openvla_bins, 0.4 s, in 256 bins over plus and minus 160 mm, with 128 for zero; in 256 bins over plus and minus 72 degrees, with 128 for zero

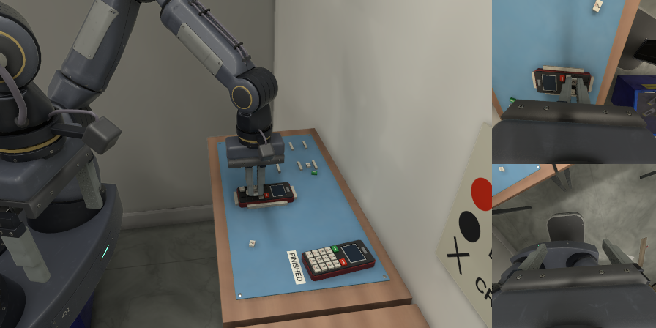R -214 81 452, 3 83 56, -17 56 -81, 110. L 20 52 801, 3 83 56, -99 9 -9, 9. Base. Camera 533, -3 -83 -56

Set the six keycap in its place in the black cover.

128 128 128 128 128 128 255 128 132 131 128 128 128 15 128 128 128
